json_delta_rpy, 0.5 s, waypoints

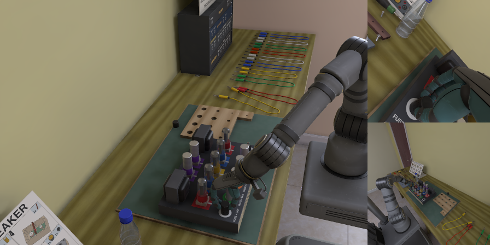R 358 351 82, -2 0 -100, 100 1 -2, 16, tips 13 25 104, 18 53 105, 3 53 105. Base. Camera 194 988 781, 32 -77 -55, -94 -35 -5

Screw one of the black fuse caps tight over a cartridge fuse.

{"arm": {"position": {"x": 2.0, "y": -2.1, "z": 0.8}, "rotation": {"roll": -0.4, "pitch": -1.4, "yaw": -65.2}, "grip": 0.02, "thumb": {"thumb_x": 0.8, "thumb_y": 9.5, "thumb_z": -2.6}, "index": {"index_x": -1.4, "index_y": -5.1, "index_z": -1.2}, "middle": {"middle_x": 0.9, "middle_y": -4.4, "middle_z": -1.8}}, "base": {"forward": -0.1, "left": 0.0, "turn_left": 0.0}}
